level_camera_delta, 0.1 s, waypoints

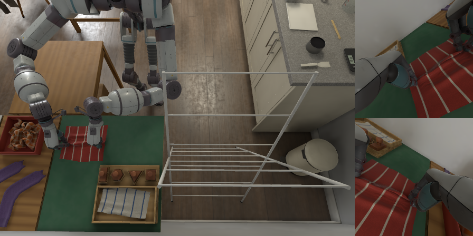R -649 1189 320, 8 100 -2, -3 -2 -100, 0, tips 19 47 152, 33 60 154, 9 56 79. L -452 1187 333, 0 100 -3, 4 3 100, 0, tips 20 -52 154, 25 -65 155, 9 -54 87. Base. Camera 1210, -1 93 37, 100 1 0

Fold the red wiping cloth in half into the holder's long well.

R501499500500500500501t504515495i496485493m500500500 L500501500500500500501t504478492i504522491m500500495 B501500500
